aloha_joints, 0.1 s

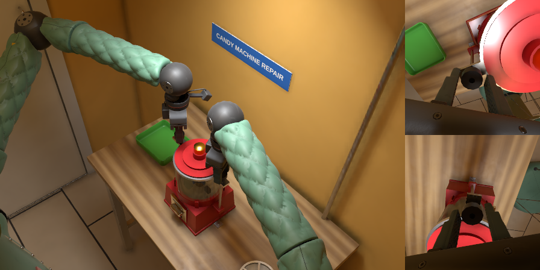R joints 106 40 -86 113 107 -99 -38, 668 -103 270, 0 0 -100, -93 -38 0, 39. L joints 119 39 -101 112 113 -88 36, 668 92 271, 0 0 -100, -58 -81 0, 40. Torso joints 445. Base. Camera 206 -578 1121, 44 53 -73, 77 -63 1
[2.072, 0.679, -1.761, 1.962, 1.967, -1.544, 0.623, 0.36, 1.851, 0.707, -1.493, 1.966, 1.864, -1.725, -0.668, 0.35, 0.445, 0.000, 0.000, 0.000]

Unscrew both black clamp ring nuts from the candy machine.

[2.025, 0.684, -1.705, 1.959, 1.945, -1.579, 0.164, 0.36, 1.884, 0.709, -1.532, 1.966, 1.880, -1.699, -0.205, 0.35, 0.444, 0.000, 0.000, 0.000]
